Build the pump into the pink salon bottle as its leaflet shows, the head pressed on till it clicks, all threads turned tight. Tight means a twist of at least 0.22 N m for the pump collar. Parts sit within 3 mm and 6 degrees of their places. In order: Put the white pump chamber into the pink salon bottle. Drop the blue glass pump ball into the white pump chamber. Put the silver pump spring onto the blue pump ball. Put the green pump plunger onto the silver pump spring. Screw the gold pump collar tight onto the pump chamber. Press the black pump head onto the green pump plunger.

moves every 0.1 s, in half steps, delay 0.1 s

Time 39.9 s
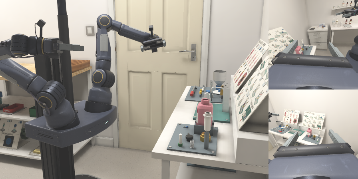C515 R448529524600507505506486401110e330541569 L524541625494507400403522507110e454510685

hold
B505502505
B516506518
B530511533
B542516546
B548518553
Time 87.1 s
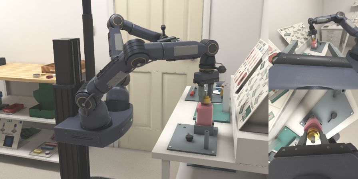C515 R576592544500600500411500454042e500535526 L553541647518507402404522484110e470510689

R498500500500602500500
R498500500500602500500
R498500500500602500500
R498500500500602500500
R498500500500596500500
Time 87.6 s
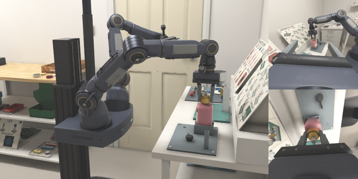C515 R576592545500600500412500547042e499532530 L553541647518507402404522484110e470510689

R498500500500560500500
R498500500500522500500
hold
hold
R496500501500500500510
hold
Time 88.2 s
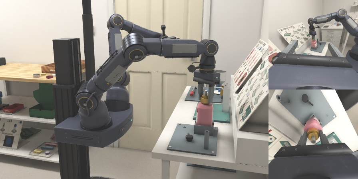C515 R576592545500600500442500581042e499531532 L553541647518507402404522484110e470510689

hold
R498500498
hold
hold
R498498500500476500500
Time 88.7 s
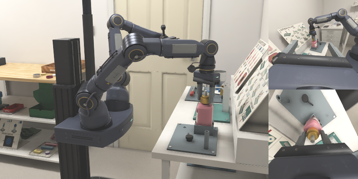C515 R576592545500600500442500581052e499530532 L553541647518507402404522484110e470510689

R498498500500434500500
R498498498500406500500
R498498498500396500500
R498500500500396500500
R498500498500396500500
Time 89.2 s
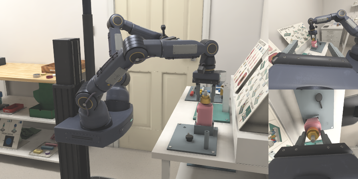C515 R576592545500600500405500532052e499532529 L553541647518507402404522484110e470510689

R498498498500396500500
R498498500500396500500
R498498500500394500500
R498498498500394500500
R498498498502396500500
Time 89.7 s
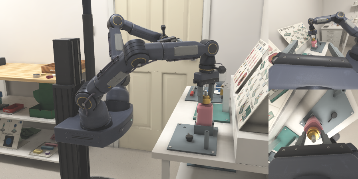C515 R576592545500600500416500446052e500536525 L553541647518507402404522484110e470510689

R498500500502394500500
R498500500500394498500
R498498500500396498500
R498498500500396500500
R498500498500396500500
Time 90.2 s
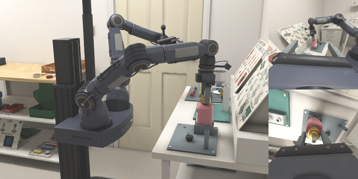C515 R576592545500600500510500401052e501539522 L553541647518507402404522484110e470510689

R498500498500394500500
R498498500500396500500
R498498500500396500500
R498498498500394500500
R498500500500396500500
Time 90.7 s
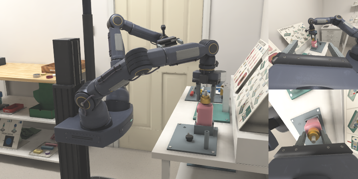C515 R576592545500600500589500455052e503543519 L553541647518507402404522484110e470510689

R498500500500394498500
R498498498500396500500
R498498498500394500500
R498500500500394500500
R498498500500392500500
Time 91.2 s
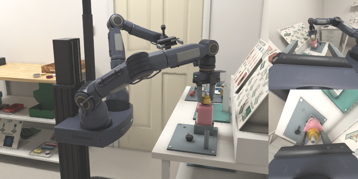C515 R576592545500600500587500549052e504547517 L553541647518507402404522484110e470510689

R498498500500420500500
R498500500500464500500
R498500498500490500500
hold
R498498500500500500483
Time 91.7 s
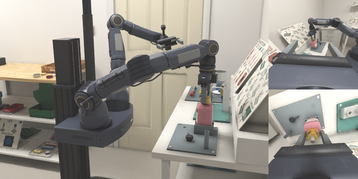C515 R576592545500600500545500589052e505549517 L553541647518507402404522484110e470510689

R498498500
hold
hold
hold
hold
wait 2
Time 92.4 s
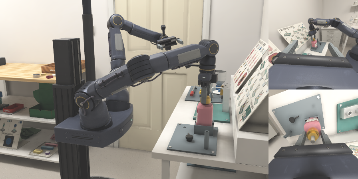C515 R576592545500600500545500589052e505549517 L553541647518507402404522484110e470510689

hold
hold
hold
hold
R498498500500544500490
R498498500500586500500
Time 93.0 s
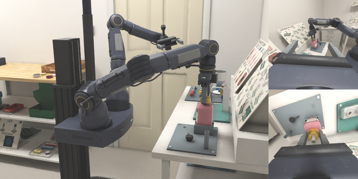C515 R576592545500600500546500589042e505549517 L553541647518507402404522484110e470510689

R498498500500598500500
R496498501500600500500
R496498499500602500500
R496498499500600500500
R498498500500600502500
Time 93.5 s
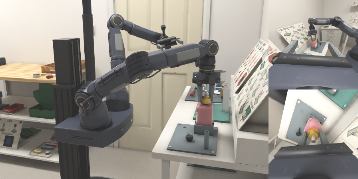C515 R576592545501600500598499520042e503545518 L553541647518507402404522484110e470510689

R498498500500600502500
R496498501500600502500
R496498501500600502500
R496498501500604502500
R496498501500600502500
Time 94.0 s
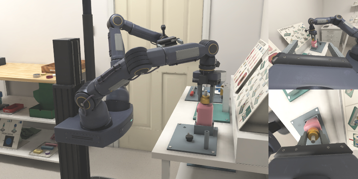C515 R577592545501600500580499439042e502542520 L553541647518507402404522484110e470510689

R496498501500600500500
R496500501502602500500
R496500501502602500500
R496498501502600502500
R497498503502600502500
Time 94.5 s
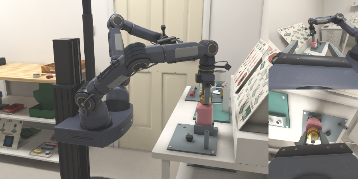C515 R576592544501600500486500401042e501538523 L553541647518507402404522484110e470510689

R498500502502602500500
R498500500502600500500
R498500500500600500500
R498500500500602500500
R498500500500602500500
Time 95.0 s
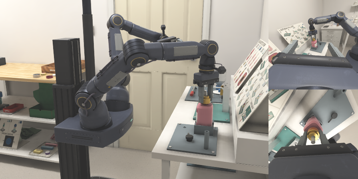C515 R576592544500600500412500453042e500535526 L553541647518507402404522484110e470510689

R498500502500604500500
R498500502500600502500
R498498498500588502500
R498498498500570500500
R497498497500556500500
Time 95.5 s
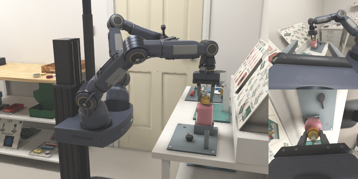C515 R576593545500600500408500539043e499532529 L553541648518507402404522484110e470510689

R496498499500540502500
R495498497500522502500
R496498501500508500500
hold
hold
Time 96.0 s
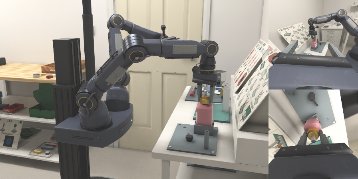C515 R576593545500600500423500564042e499531530 L553541647518507402404522484110e470510689

R498498498500502500515
hold
hold
hold
hold
R498500500
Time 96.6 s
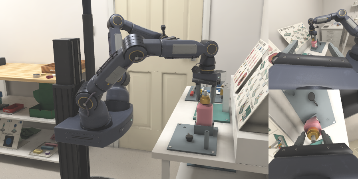C515 R576592545500600500424500565057e499531530 L553541647518507402404522484110e470510689

hold
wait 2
R498464500500492500500
R495436497500482500489
R482452482500474500500
R465492463500468500500
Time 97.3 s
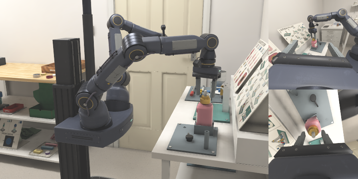C515 R576584544500600500418500558057e499530531 L553541648518507402404522484110e470510689

R454534449500468500500
R448564442500470500500
R446576440500470500500
R446578442500472500500
R449580446500472500500e464510457
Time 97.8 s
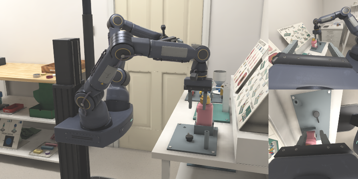C515 R563598529500600500405500531046e487528521 L553541647518507402404522484110e470510689

R455580453500472500500
R471574470500476500500
R487560489500482500500
R497534497500490500500
R498510500
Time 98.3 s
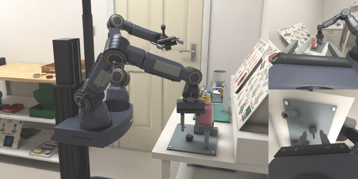C515 R555618521500600500401500510046e482531512 L553541647518507402404522484110e470510689

R498500500
hold
hold
R498516500
R498532500
R498534500
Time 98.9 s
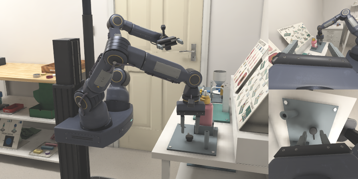C515 R555619521500600500400500510046e483532512 L553541647518507402404522484110e470510689

R498526500
R498514500
R498504500
hold
R498498500500500498460
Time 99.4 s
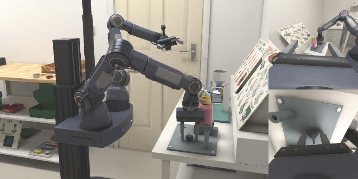C515 R555626521500600500400500510046e485534511 L553541647518507402404522484110e470510689

R498498500500500498460
R498498500500500500460
hold
R500500500500500500466
hold
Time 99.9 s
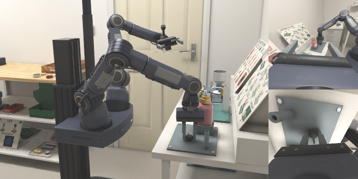C515 R555626521500600500400500510031e485534511 L553541647518507402404522484110e470510689

hold
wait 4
R498470500500486500500
R498442500500470500500
R498426500500464500500
R498422500500462500500
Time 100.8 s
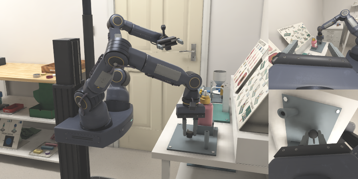C515 R555620521500600500400500499031e483533511 L553541647518507402404522484110e470510689

R498422500500462500500
R498422500500462500500
R503424503500462500500
R508428510500462500500
R514430517500462500500
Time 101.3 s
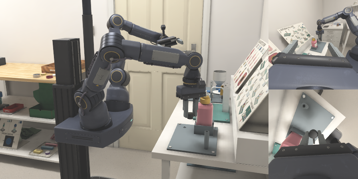C515 R555601521501600500406501467031e478528513 L553541647518507402404522484110e470510689

R518432525500462500500
R523440530500462500500
R531446538500462500500
R536458543498462500500
R541466548500462500500
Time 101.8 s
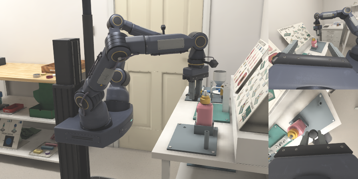C515 R562582528500600500426501433031e484529517 L553541647518507402404522484110e470510689

R544472552500462500500
R544480552500462500500
R537490545500466500500
R528498535500470498500
R516500519500482498500
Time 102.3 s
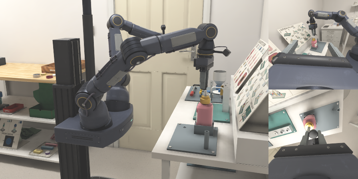C515 R574575542499600500454500411031e499534526 L553541647518507402404522484110e470510689

R503500505500494500500
R498500500500498500500
hold
hold
R498498498
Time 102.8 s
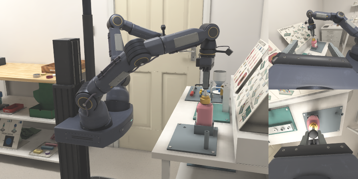C515 R576576545500600500463500407031e502535529 L553541648518507402404522484110e470510689

hold
R498506498
R496514499500502500500
R496516499
R498514498
R498514498
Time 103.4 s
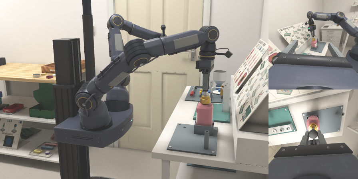C515 R576578544500600500462500408031e501535527 L553541648518507402404522484110e470510689

R498518498
R498524498
R498526498
hold
R498518498
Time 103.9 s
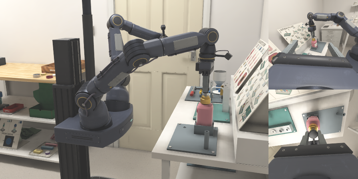C515 R576580544501600500462500408031e501536526 L553541648518507402404522484110e470510689

R498518498500500502500
hold
R498516498
R498506498
R498494498
R496484501
R496476501
R496482501
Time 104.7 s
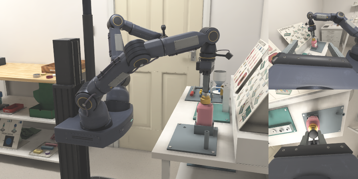C515 R576579544500600500462500408031e501536527 L553541647518507402404522484110e470511689

R498490498
hold
hold
hold
R498502500
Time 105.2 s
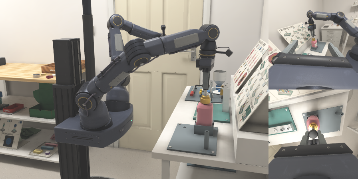C515 R576576544500600500462500408031e501535528 L553541647518507402404522484110e470510689

R498508500
R498512500
R498514498
R498512498
R498506498
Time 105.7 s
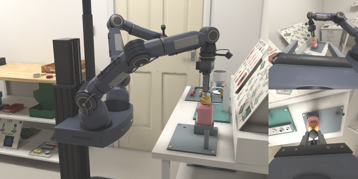C515 R576579544500600500462500408031e501536527 L553541648518507402404522484110e470510689

hold
hold
R496500501500500500525
hold
hold
hold
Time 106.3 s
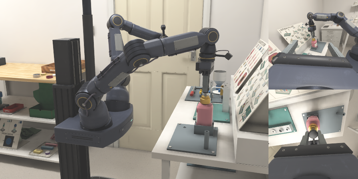C515 R576580544500600500462500408032e501536527 L553541647518507402404522484110e470510689

hold
hold
R498492498
R498466498
R490440502
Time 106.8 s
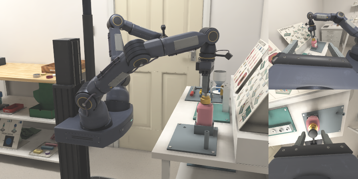C515 R576579544500600500462500408056e501536527 L553541647518507402404522484110e470510689

R459436507
R425448511
R402468510
R396482513
R408488512
